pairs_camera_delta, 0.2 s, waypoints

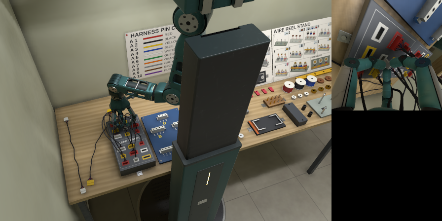R -194 73 1377, 17 91 39, 35 31 -88, 12, tips 0 -11 136, 14 8 139, -14 8 139. Base. Camera 1924, 2 -67 -75

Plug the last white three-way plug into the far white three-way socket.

position x=+0 y=+1 z=+0 rotation rx=+0.2 ry=+0.0 rz=+0.0 grip=-12 thumb thumb_x=+0 thumb_y=+0 thumb_z=+0 index index_x=-20 index_y=-11 index_z=-17 middle middle_x=+19 middle_y=-11 middle_z=-16
